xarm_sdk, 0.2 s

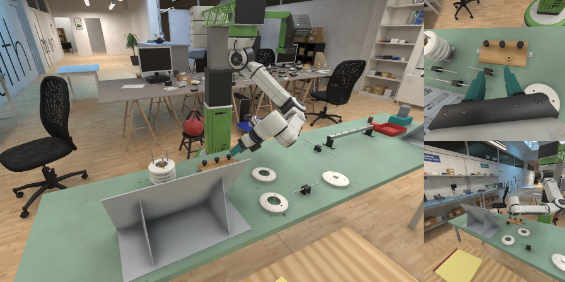R 685 -140 149, -53 -38 -76, -48 87 -10, 42. Base. Camera 1450 -458 616, -86 23 -45, 26 97 0
arm.set_servo_cartesian([684.9, -140.5, 148.5, -172.2, -40.1, -156.1])
arm.set_gripper_position(376)
base.move(0.0, 0.0, 0.0)

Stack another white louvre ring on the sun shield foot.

arm.set_servo_cartesian([685.0, -89.1, 131.2, -172.2, -40.1, -158.6])
base.move(0.0, 0.2, 0.0)
